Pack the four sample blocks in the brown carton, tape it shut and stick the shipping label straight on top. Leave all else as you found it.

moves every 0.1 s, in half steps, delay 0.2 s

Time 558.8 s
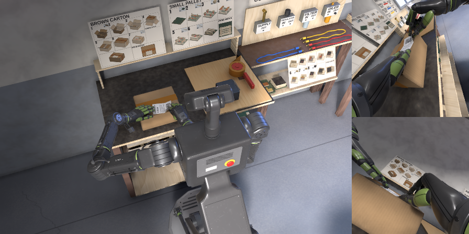C551 R470836540450543575477410536000t515540625i517552626m506544574r490540566l479539559e572858476 L429853529517596520433526431029t556396574i527357597m504347602r482355598l460376585e394809431

R492484499505500487500t501510497m500500497r500500497 L439446489497516503500m500506505
R490480498506500485500m500500497r500500497l500500498 L422442484499524502500m503493495
R488480497504500484500m500500497r500500497l500500498 L422446484500524500500i501499499m503489491
R488482497504500484500m500500497l500500498 L452466490498516499500i501499498m503490491
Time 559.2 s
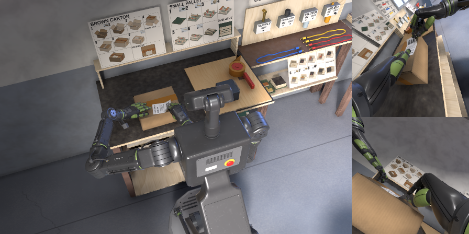C551 R469835540452543576472410534000t515541624i517552625m506544570r490540562l479540555e571857477 L422844527517597516429523433023t556396574i526356597m501361614r482355597l460376585e392805432

R488480497506498485500m500500497r500501497l500501498 L484488497m501494493
R487480499506498485500 Lm501496496
R486480498504500484500t503509497m500500497r500501498l500501499 Li500499498
R484480497504500484500
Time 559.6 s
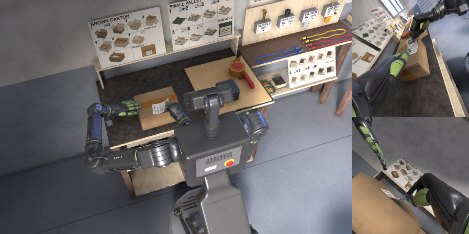C551 R467831539457546578462413530000t514541624i517552625m507544566r490541558l479540553e568857480 L411837525519597514422523442028t556396574i527357598m504349604r482355597l460376585e392803435

R484480497504500484500
R486482498505500487500m500501499r500501499l500501499
R487482499505500489500
R489480500504500491500
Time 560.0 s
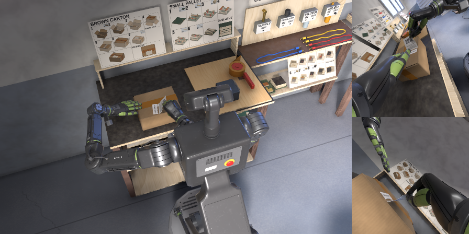C551 R463827539462548579452417527000t515541624i517552625m507544563r490541557l478541552e563855485 L411837525519597513422523442029t556396574i527359600m504346602r482355597l460376585e392803435

R490480498503500493500
R495484496
L503496497
hold
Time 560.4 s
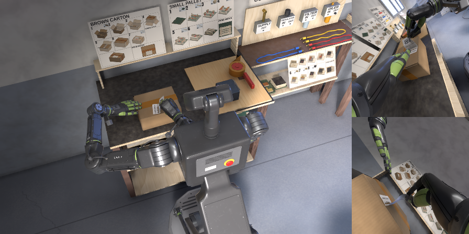C551 R460824539466548581446420525000t516540624i517551625m507545563r490542556l478542551e558854488 L411837525519597513422523442029t556396574i527359600m504346602r482355597l460376585e392803435

Li500498497
hold
hold
R505498498
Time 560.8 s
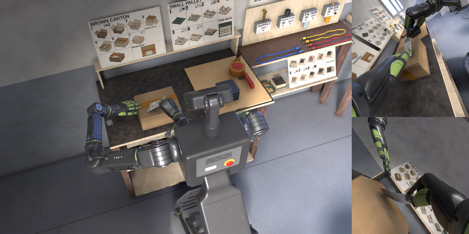C551 R460823539466548581445420525000t516540624i517551625m507545563r490542556l478542551e558853488 L411837525519597513422523442029t556396574i527359600m504346602r482355597l460376585e392803435

hold
hold
hold
R513506505497494507500
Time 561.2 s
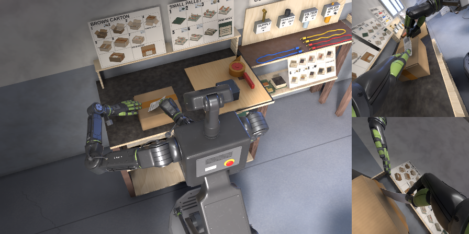C551 R460823539466548581445420525000t516540624i517551625m507545563r490542556l478542551e558854488 L411837525519597513422523442028t556396574i527359600m504346602r482355597l460376585e392803435

R524516515493488517500
R529520519491488520500e554504506
R527520518491488520500t499510496i501492497r499501500
R524522515491490520500
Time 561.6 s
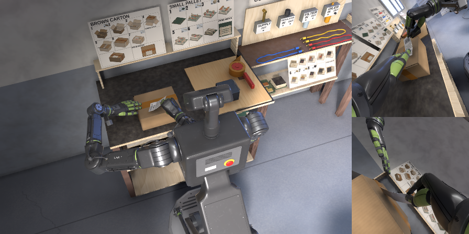C551 R462825540460548578449418525000t516540624i517551625m507545563r490542556l478542551e563854488 L411837525519597513422523442028t556396574i527359600m504346602r482355597l460376585e392803435

R522522514490490518500
R521520513488492517500
R518522514487494516500
R516522513487494516500
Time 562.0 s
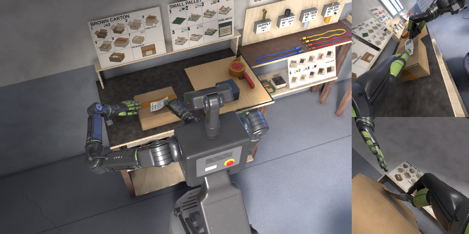C551 R466830543447547571459413527000t515541624i517551625m507545563r490543556l478542551e572855487 L411837525519597513422523442028t556396574i527359600m504346602r482355597l460376585e392803435

R517520512487494514500
R512512507
hold
R503498499500500500500
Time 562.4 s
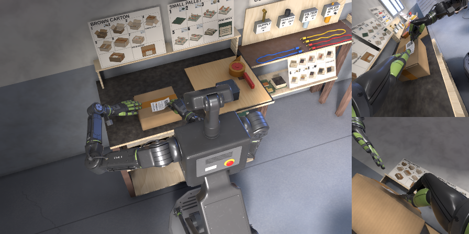C551 R469835546439547563467412534000t515541624i517551625m507545563r490543556l478542551e576856483 L411837525519597513422523442028t556396574i527359600m504346602r482355597l460376585e392803435

hold
L508498501
R502498501498496499500 L534504512
R500498504496494498500 L561510524
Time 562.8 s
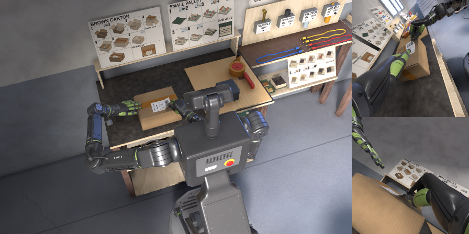C551 R470836546438547563468412535000t515541624i517551625m507545563r489543556l478542551e576856482 L411837525519597513422523442028t556396574i527359600m504346602r482355597l460376585e392803435

R502498505498496499500 L574514530
L574514530e508514523
L571514526
L564516523502500501500
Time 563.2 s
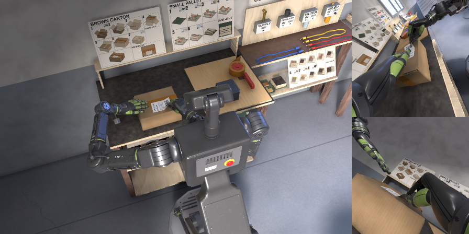C551 R470836547436548560466413535000t515541624i517551625m507545563r489543556l478542551e578855485 L421840530519597513422523442028t556396574i526359600m504346602r482355597l460376585e393806438

L547522518
L531528509
L519528506
L512526503
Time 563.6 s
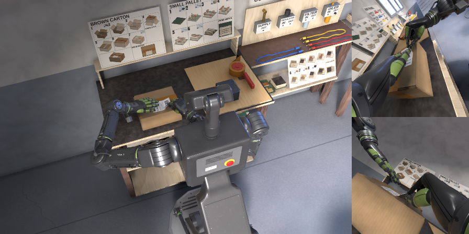C551 R470836547437548560466413535000t516541624i517552625m507545563r489543556l478542551e578855486 L434844535518597513422523442028t556396574i526359600m505346602r482355597l460376585e396810444

L508522501
L506522501
L504522500
L503520499
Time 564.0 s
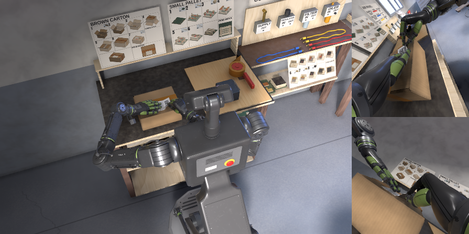C551 R470836547437548560466413535000t516541624i517552625m507545563r489543556l478542551e578855486 L437850536518597514422523442028t556396574i526359600m505346602r482355597l460376585e397813444

L503516499i500498498m500501501
Li500499498
Lm500503503
Li500500499m500504505
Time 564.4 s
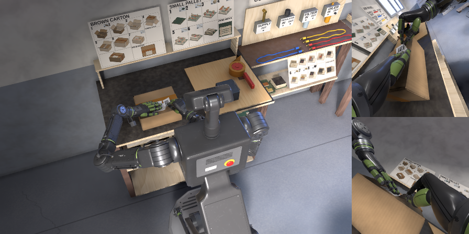C551 R470836547437548560466413535000t516541624i517551625m507545563r489543556l478542551e578855486 L437853536520597515422525443031t556396574i527356597m505345600r482355597l460376585e398814444

Rt500508498i501493498 Lr500501502
R503494499t500503499i500498499 Li500500499
R503492499t500499500i500501500 Li500500499m499505506
R502492501t500497500i500503500 Li500501499
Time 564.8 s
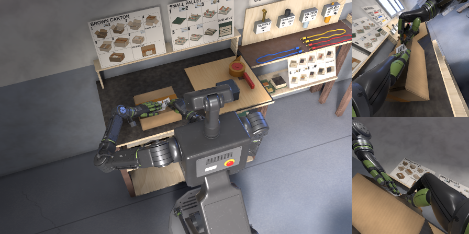C551 R470836547437548560466413535000t516541624i517552625m507545563r489543556l478542551e578855486 L437853536520597516422526443031t556396574i527355596m505344599r482354596l460376585e398815444

R504492500t500496500i500505500 L503508497i501500498m499505506
R512494498t499493499i499509500m500499505r500498503l500498503 Li501499497m499505506
R520496498t499493499m500499504r501497504l501497505 Li501498496
R527496498m500499507r500500505l501497505 Li501498495r500501501
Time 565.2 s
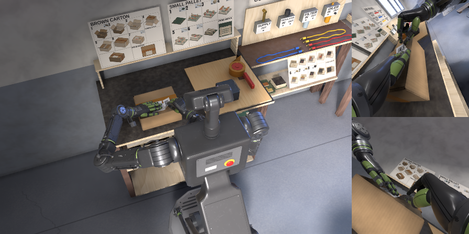C551 R470835547437548560466413535000t516535625i517554625m507545563r489543556l478542551e578855487 L437853536521597516422526443031t556396574i527356596m504345600r482354597l460376585e398815444

R531494498t497500498i499502500m500500504r500500504l501499504 Li501497494
R534494497t495502498m500501504r500500502l500500504 Li500497494
R531496494m500500502r500500502 Li500497493r499501500
R522496494t493504499m500500502r500500502 Li500497494m498507508
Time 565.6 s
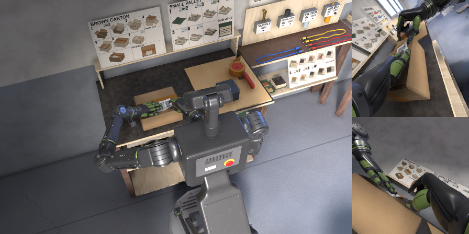C551 R473835547436548560466412535011t519527625i516562625m507544570r490541562l479539556e581855486 L438854536521597516422526443032t556396574i528354594m506344599r483354596l460376585e398815444

Rt493505499m499500502r500500502 Li500499499m497508508r499503502
Rt493505499r500500502 Li499501501m497508509
Rm500500502 Li499501502m497511511r500503503
R507496499t494504499r500499501 Li500502503r500504503
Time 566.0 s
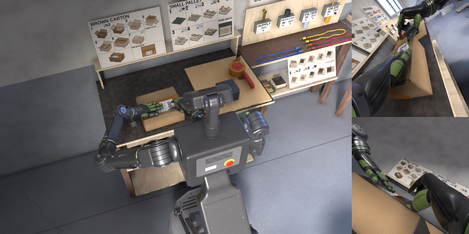C551 R476835547436548560467412535010t517528624i515562625m506544572r490541564l478539559e584854485 L438854536520597516422525443033t556396574i528353592m506343598r482354595l460376585e398815444

L496510498i500503504m496511511
Rt495503499 L496516498i500502502r500503504
L495520496i500501501r500503504
L495520496m496513513
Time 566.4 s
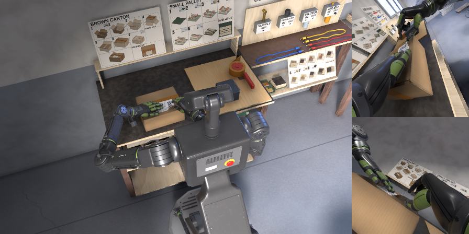C551 R477835547436548560467412535008t515530624i515562625m506544574r490540566l478539559e585854485 L438853536520597516421525444032t556396574i527354594m506345599r482355596l460376585e398815444

R511496500 L495520496i500503503m496514514r500504505
R516496498 Li500504504m496515515
R519496497500500500500t497502499 Li500505505
R521494496t498502499 Li500503504m496516516r500505506
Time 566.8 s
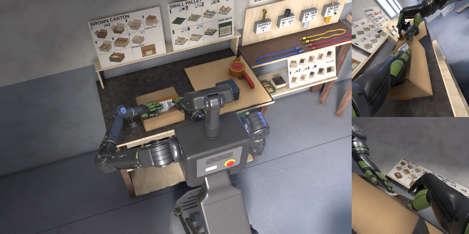C551 R477834546436548560466412535007t514531624i515562625m507544574r490540566l478539559e585854485 L438854536521596517422527444032t556396574i527354593m505344598r482354595l460376585e398816444

R517496496t503500501 Li500503504m496516516
R512498498 L494518498i500504505m496516516r501505506
R506500501t503499501 Li500505505m496514514r501505506
Re506496507 Li500505506m496515515
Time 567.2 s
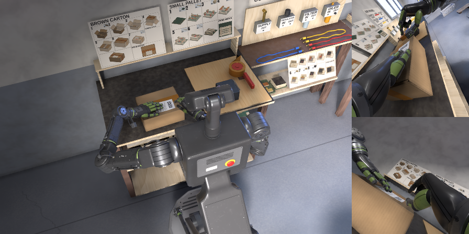C551 R481833545436548560467412535006t512532624i515562625m507544574r490540566l478539559e589854485 L438854536521596518422528444031t556396574i527355594m505345599r482355597l460376585e398816443

Lm496515515r501504505
Lm496516515
Li500505506m495516515
Lm495516515
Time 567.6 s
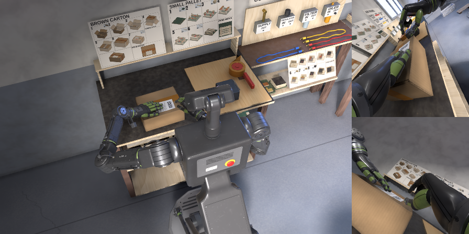C551 R482833545436548560467412535006t515532625i515562625m507544574r490540566l478539559e590853486 L438854536521596518422528444031t556396574i527356596m505345600r482355598l460376585e398816443

R498500504 Lm495516515r501503504
R497500503 Lr501503503
Li499504504m496516516r501504505
Lr501507507
Li499504504r501502502
